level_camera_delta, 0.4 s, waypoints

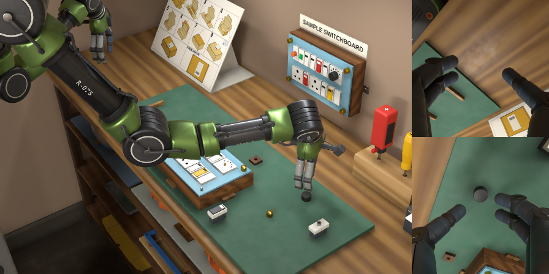R 203 925 1074, 0 100 0, -40 0 -92, 36, tips 0 -27 145, 12 26 146, -12 26 147. L -377 840 1644, 0 100 0, 23 0 97, 56, tips 0 37 146, 12 -36 146, -12 -36 147. Base. Camera 1006, -3 59 81, 100 6 0

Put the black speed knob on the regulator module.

R500547501500500500501t500499501i500500500m500499500 L500500500500500500501t500500500i500500500m500500500 B500500500
